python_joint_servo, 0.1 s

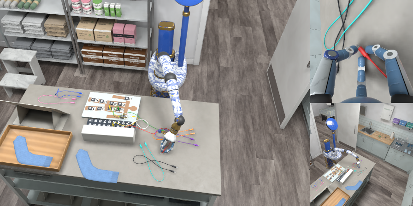R joints -13 71 7 48 -60 44 -95, 815 76 20, 59 -38 -71, -60 39 -70, 20, tips 0 -18 147, 16 9 147, -16 9 147. Torso joints 531. Base. Camera 1872 105 1796, -64 -6 -76, -11 99 1
arm.servo_j([-0.224, 1.232, 0.129, 0.833, -1.047, 0.775, -1.659])
arm.gripper.move(0.020)
arm.move_thumb(0.000, -0.018, 0.147)
arm.move_index(0.016, 0.009, 0.147)
arm.move_middle(-0.016, 0.009, 0.147)
torso.move(0.531)
base.move(0.000, 0.000, 0.000)

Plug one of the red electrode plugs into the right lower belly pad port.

arm.servo_j([-0.226, 1.250, 0.126, 0.825, -1.048, 0.770, -1.654])
arm.gripper.move(0.011)
arm.move_thumb(0.000, -0.012, 0.147)
arm.move_index(0.012, 0.007, 0.147)
arm.move_middle(-0.012, 0.008, 0.147)
